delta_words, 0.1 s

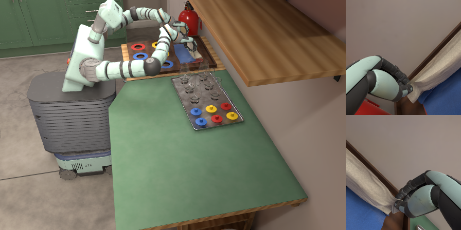R 111 859 1588, 34 94 5, 93 -34 15, 0, tips 13 36 102, 18 47 104, 3 46 104. L 73 859 1793, 34 94 6, -93 34 -15, 0, tips 14 -37 103, 17 -48 105, 4 -48 105. Base. Camera 943, 0 65 76, 100 0 0

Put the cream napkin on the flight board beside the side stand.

R left 9 down 12 near 1 tipaway 0t501509496i499493497m500498499 L left 10 down 11 near 1 tipaway 0t500490496i500509496m500503498 B500500500
